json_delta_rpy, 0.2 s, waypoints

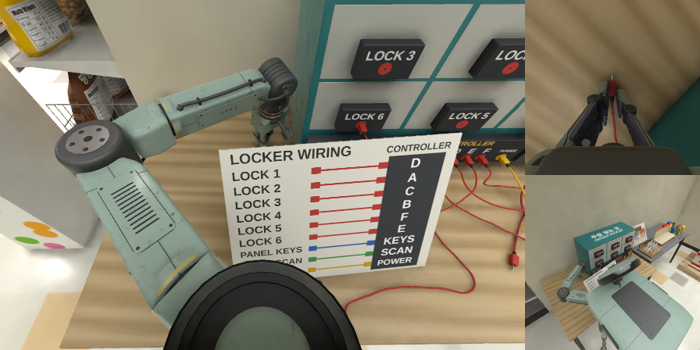R 760 -4 24, 22 11 -97, 65 -75 6, 12. Base. Head 0 53. Camera 230 0 558, 60 0 -80, 0 -100 0

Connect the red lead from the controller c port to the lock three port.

{"arm": {"position": {"x": -3.0, "y": 0.0, "z": 17.0}, "rotation": {"roll": 0.0, "pitch": 0.0, "yaw": -1.0}, "grip": 0.00}, "base": {"forward": -0.1, "left": -0.1, "turn_left": 0.0}}
